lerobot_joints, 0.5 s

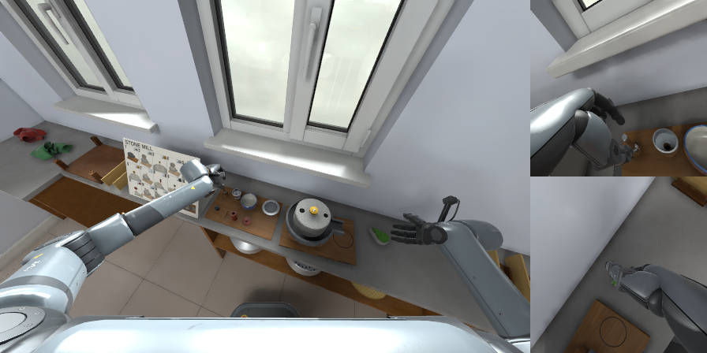R joints -32 46 13 117 54 -64 110, 406 -455 180, 50 64 -58, 1 -68 -73, 9, tips 71 87 86, 30 109 119, 6 116 126, -18 110 120. L joints 30 46 -52 87 28 -45 61, 639 206 134, 0 -18 -98, -100 -7 1, 20, tips 17 -21 123, 26 -72 125, 6 -44 75, -13 -40 67. Torso joints 772. Base. Head 0 50. Camera 127 0 783, 64 0 -77, 0 -100 0
{"right_j1.pos": -31.8, "right_j2.pos": 46.0, "right_j3.pos": 13.4, "right_j4.pos": 117.3, "right_j5.pos": 54.3, "right_j6.pos": -63.6, "right_j7.pos": 110.3, "right_grip.pos": 9, "right_thumb_x.pos": 70.6, "right_thumb_y.pos": 87.2, "right_thumb_z.pos": 85.7, "right_index_x.pos": 29.5, "right_index_y.pos": 109.5, "right_index_z.pos": 119.1, "right_middle_x.pos": 5.6, "right_middle_y.pos": 116.2, "right_middle_z.pos": 126.2, "right_ring_x.pos": -18.3, "right_ring_y.pos": 109.7, "right_ring_z.pos": 120.5, "left_j1.pos": 29.7, "left_j2.pos": 45.7, "left_j3.pos": -52.0, "left_j4.pos": 87.0, "left_j5.pos": 27.5, "left_j6.pos": -44.6, "left_j7.pos": 60.7, "left_grip.pos": 21, "left_thumb_x.pos": 17.0, "left_thumb_y.pos": -21.1, "left_thumb_z.pos": 123.4, "left_index_x.pos": 25.8, "left_index_y.pos": -71.8, "left_index_z.pos": 124.7, "left_middle_x.pos": 5.6, "left_middle_y.pos": -43.9, "left_middle_z.pos": 75.1, "left_ring_x.pos": -13.1, "left_ring_y.pos": -40.2, "left_ring_z.pos": 66.8, "t1.pos": 772.3, "forward.pos": 0.0, "left.pos": 0.0, "turn_left.pos": 0.0, "pan.pos": 0.1, "tilt.pos": 50.0}

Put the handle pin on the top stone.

{"right_j1.pos": -31.8, "right_j2.pos": 46.0, "right_j3.pos": 13.4, "right_j4.pos": 117.3, "right_j5.pos": 54.4, "right_j6.pos": -63.6, "right_j7.pos": 110.2, "right_grip.pos": 10, "right_thumb_x.pos": 70.8, "right_thumb_y.pos": 87.1, "right_thumb_z.pos": 85.7, "right_index_x.pos": 29.4, "right_index_y.pos": 108.9, "right_index_z.pos": 119.2, "right_middle_x.pos": 5.6, "right_middle_y.pos": 116.4, "right_middle_z.pos": 126.1, "right_ring_x.pos": -18.2, "right_ring_y.pos": 109.7, "right_ring_z.pos": 120.5, "left_j1.pos": 29.2, "left_j2.pos": 43.9, "left_j3.pos": -52.2, "left_j4.pos": 83.8, "left_j5.pos": 25.8, "left_j6.pos": -43.0, "left_j7.pos": 61.5, "left_grip.pos": 22, "left_thumb_x.pos": 16.2, "left_thumb_y.pos": -20.4, "left_thumb_z.pos": 123.5, "left_index_x.pos": 25.7, "left_index_y.pos": -72.0, "left_index_z.pos": 124.7, "left_middle_x.pos": 5.6, "left_middle_y.pos": -44.1, "left_middle_z.pos": 75.5, "left_ring_x.pos": -13.1, "left_ring_y.pos": -40.2, "left_ring_z.pos": 66.7, "t1.pos": 772.3, "forward.pos": 0.0, "left.pos": 0.0, "turn_left.pos": 0.0, "pan.pos": 0.3, "tilt.pos": 50.0}
